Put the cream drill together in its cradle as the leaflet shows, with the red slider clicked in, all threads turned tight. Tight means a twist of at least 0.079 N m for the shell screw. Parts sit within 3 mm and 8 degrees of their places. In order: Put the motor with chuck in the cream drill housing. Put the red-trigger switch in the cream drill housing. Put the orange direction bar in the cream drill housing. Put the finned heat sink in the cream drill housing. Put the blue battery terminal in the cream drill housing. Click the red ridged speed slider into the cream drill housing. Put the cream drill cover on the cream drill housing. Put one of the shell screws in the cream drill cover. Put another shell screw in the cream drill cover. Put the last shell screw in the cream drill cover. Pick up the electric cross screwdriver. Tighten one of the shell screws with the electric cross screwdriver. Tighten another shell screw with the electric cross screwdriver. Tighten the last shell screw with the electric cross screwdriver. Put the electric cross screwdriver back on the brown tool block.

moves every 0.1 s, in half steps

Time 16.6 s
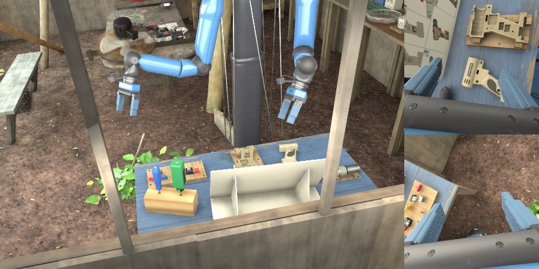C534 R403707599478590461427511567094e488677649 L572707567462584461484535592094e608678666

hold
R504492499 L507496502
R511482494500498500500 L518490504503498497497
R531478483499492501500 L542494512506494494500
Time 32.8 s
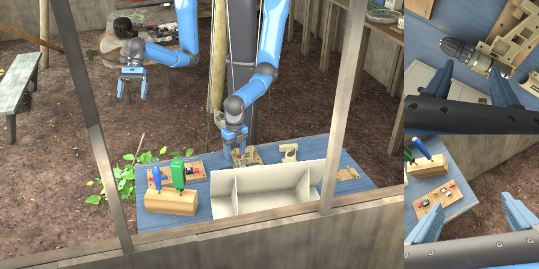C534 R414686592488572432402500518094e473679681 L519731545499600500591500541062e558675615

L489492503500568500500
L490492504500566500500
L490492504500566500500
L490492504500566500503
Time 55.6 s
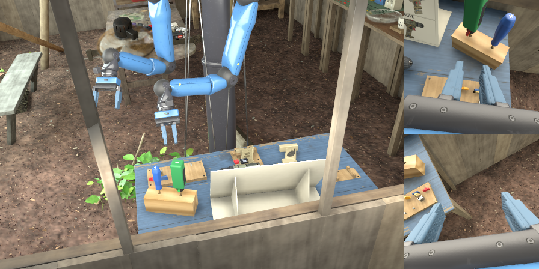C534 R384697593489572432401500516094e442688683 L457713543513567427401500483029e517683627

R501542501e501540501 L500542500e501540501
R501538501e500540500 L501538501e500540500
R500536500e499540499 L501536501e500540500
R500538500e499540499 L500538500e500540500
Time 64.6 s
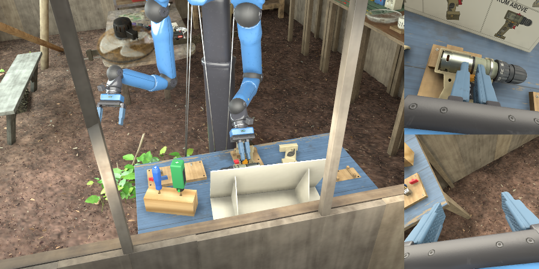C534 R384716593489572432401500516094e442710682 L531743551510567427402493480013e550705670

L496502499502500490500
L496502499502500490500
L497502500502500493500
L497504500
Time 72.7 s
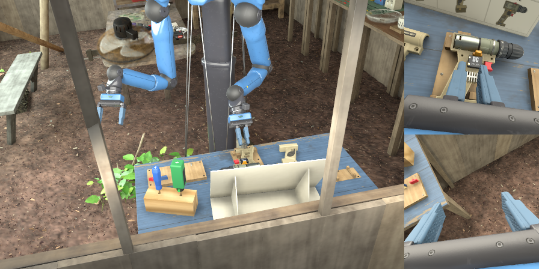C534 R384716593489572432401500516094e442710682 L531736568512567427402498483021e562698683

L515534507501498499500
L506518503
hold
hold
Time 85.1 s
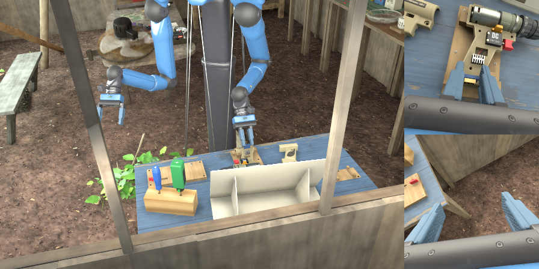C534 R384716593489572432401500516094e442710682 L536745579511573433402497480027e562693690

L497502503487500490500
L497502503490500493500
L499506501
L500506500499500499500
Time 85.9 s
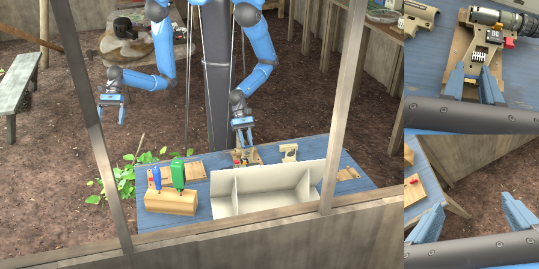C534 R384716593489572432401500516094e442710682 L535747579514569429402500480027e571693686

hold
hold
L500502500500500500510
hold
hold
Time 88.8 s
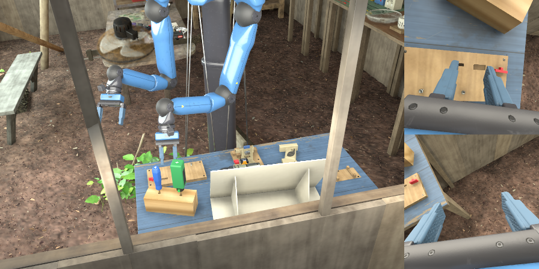C534 R384716593489572432401500516094e442710682 L449740545501590456401496490043e511701619

L411506466518500496500
L430510474514500497500
L458516485507500499500
L482516496
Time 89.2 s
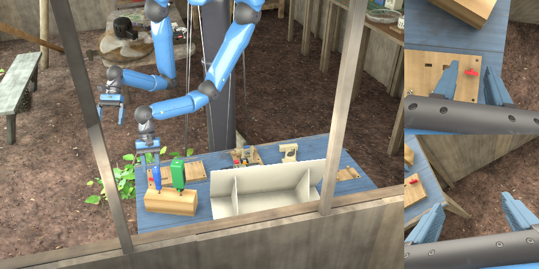C534 R384717592489572432401500516094e442710682 L434742539504594466401501489043e495689607

hold
L500500500
hold
hold
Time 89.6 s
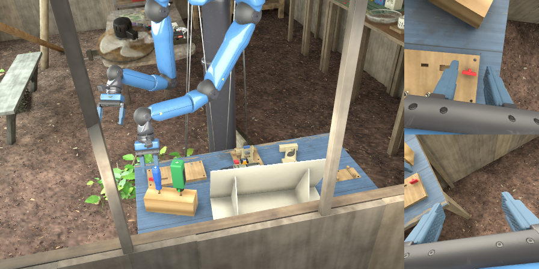C534 R384716593489572432401500516094e442710682 L433743539504594466401500489043e495689607

L500510500
L500520500501502501500
L500528500
L500532500
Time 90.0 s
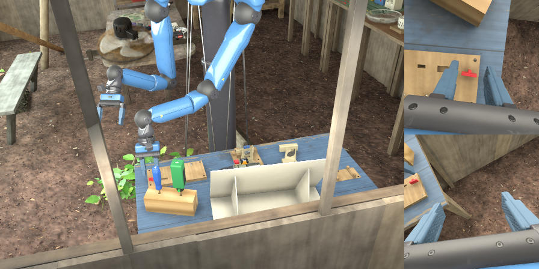C534 R384716593489572432401500516094e442710682 L433747539503594466401500490043e495689607

L499530501
L499526501
L500516500
L501508501
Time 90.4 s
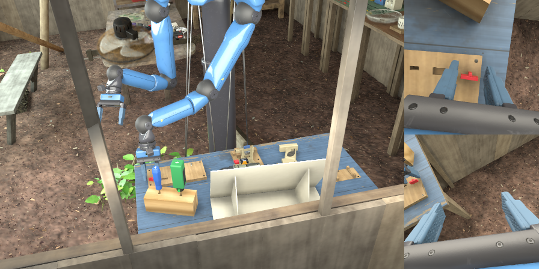C534 R384716593489572432401500516094e442710682 L433753539503594466401500490043e494689607

hold
hold
L500500500500500500460
L500500500500500500460
L500498500500500500460
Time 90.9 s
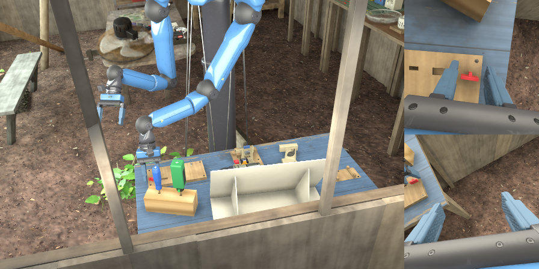C534 R384716593489572432401500516094e442710682 L433753539503594466401499490043e494689607

hold
L500500500
L500500500500500500470
hold
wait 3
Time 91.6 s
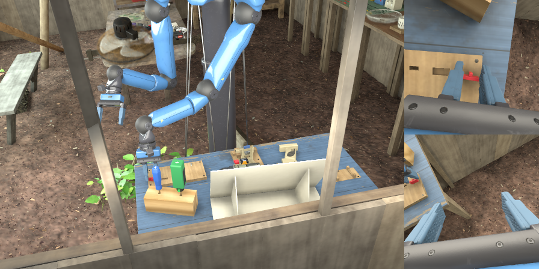C534 R384716593489572432401500516094e442710682 L433753539503594466401500490029e494689607

hold
R510490496500496500500 L500486500
R526484489500492500489 L503470500
R554488481497482500500 L518456496501500499500
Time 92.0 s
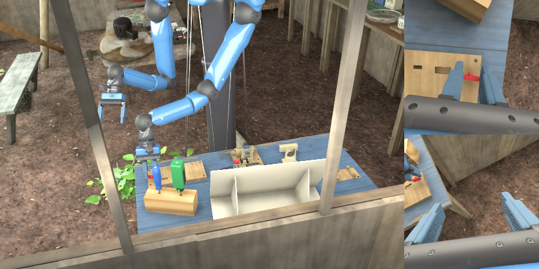C534 R386715591491572431401500513094e441710682 L433750539503594466400499490029e495689607

R582498476496474499468 L538448491503498497500
R601508477497466497500 L565448487504494496500
R609516480497462497461 L588454487506494497500
R612524486497458497500 L601460491
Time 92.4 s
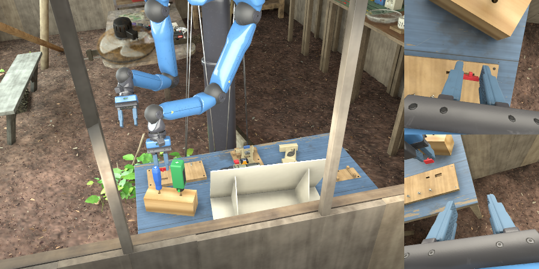C534 R407716586509571430401501489051e444710686 L446739537505595469401501487029e502694608

R612530492497456497467 L605464496503500500500
R609534491496454496500 L605466501501502501500
R608536487496452496473 L606470506500504503500
R605534482494452494500 L606474506496506504500
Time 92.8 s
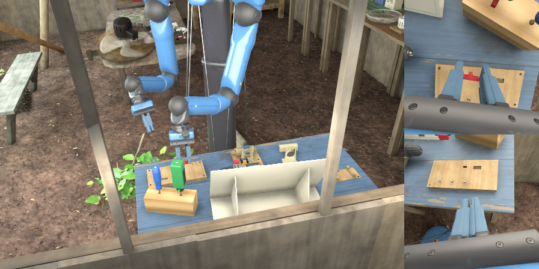C534 R434725584537568437412503452000e445709690 L472731537502595469401499490029e516701612

R605532476494454494500 L607480504494506503500
R604530472494454494500 L609486500493504501500
R604526472494456494500 L610492496493502501500
R604522472494460494500 L609502494496500499500
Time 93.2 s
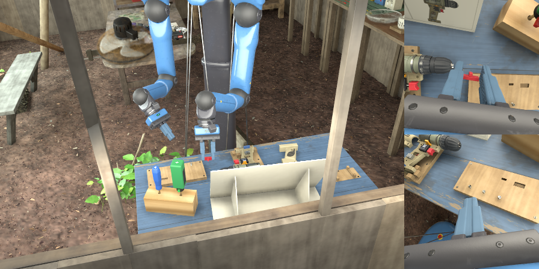C534 R457731578558564450433503426000e441710684 L496728537499594465400496493029e529707621

R605520476494462494500 L609510494497496497500
R606518480494464494500 L609520494499492496500
R606516483494466494500 L606528497501488496500
R606514489496468496500 L598538500503488497500
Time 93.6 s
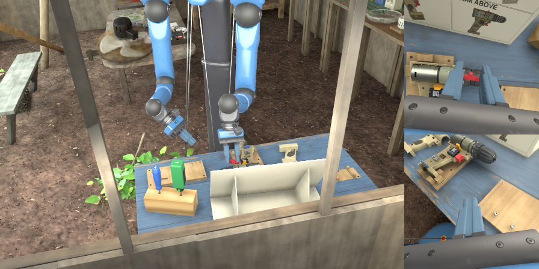C534 R477735574571560463452503412000e440710675 L516732536503593465401498487029e536709627

R608512496497470494500 L585544501504488496500
R607512501497472494500 L558540502503490497500
R606512506497472494500 L530532502501494499500
R606512511496474496500 L510518502
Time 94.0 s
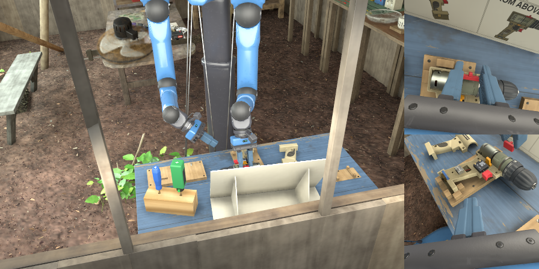C534 R501738574579557479473502404000e443709665 L530741536506594467402500481029e539709631

R606514517496476496500
R599516521499478496500
R587516524500480497500
R562518518499486499500
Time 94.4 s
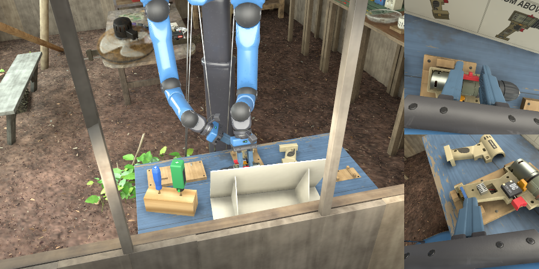C534 R524742579583555493491501400000e448707659 L530741536506594467402500481029e539709631

R535516510499492499500
R514510506499496499500
hold
hold
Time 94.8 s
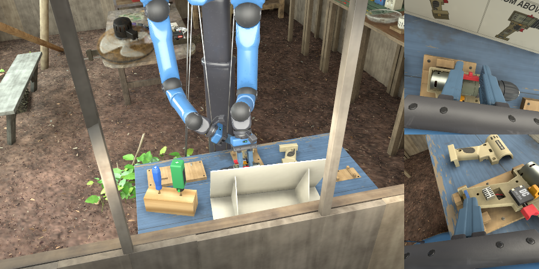C534 R527744580584554495494500400000e449706658 L530741536506594467402500481029e539709631

hold
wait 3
R499498499
hold
hold
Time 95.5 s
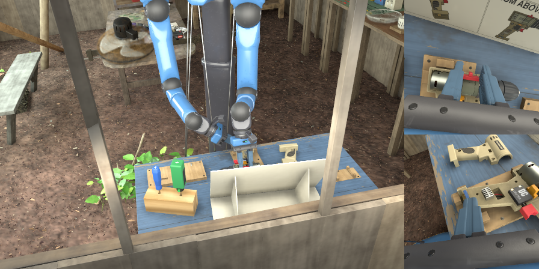C534 R527744580584554495493500400000e449706657 L530741536506594467402500481029e539709631

hold
R500508500 L501508501499500504500
R500514500 L501514501498500510500
R500514500 L501518501497500511500
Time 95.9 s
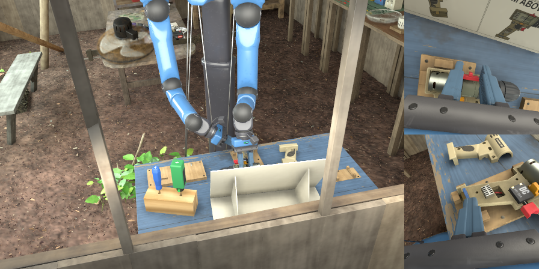C534 R527745580584554495494500400000e449706657 L530743536503594467402496481029e540709632

R500510500 L500518500498498510500
R499508501 L500514500
R499506501 L500510500499500501500
L500506500
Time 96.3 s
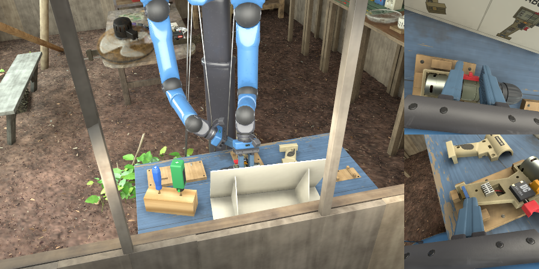C534 R527747580584554495493500400000e449706657 L530747536499594465402492480029e540710634

L500502500
L501500501
hold
L503500500501500499500
